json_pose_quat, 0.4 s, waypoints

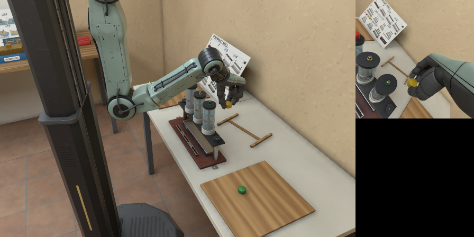R 471 85 279, 5 2 -100, 78 63 5, 24, tips 19 32 148, 31 75 150, 8 76 149, -14 52 68. Base. Camera 232 -888 898, 3 82 -58, 100 -5 -2
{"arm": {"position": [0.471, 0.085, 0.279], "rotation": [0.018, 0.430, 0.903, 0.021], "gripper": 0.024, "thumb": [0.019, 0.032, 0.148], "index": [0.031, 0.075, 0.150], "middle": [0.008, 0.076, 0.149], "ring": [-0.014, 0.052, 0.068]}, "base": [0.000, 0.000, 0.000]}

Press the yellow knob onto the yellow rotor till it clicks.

{"arm": {"position": [0.387, 0.182, 0.331], "rotation": [0.009, 0.266, 0.964, 0.024], "gripper": 0.009, "thumb": [0.021, 0.045, 0.145], "index": [0.029, 0.066, 0.147], "middle": [0.008, 0.071, 0.148]}}
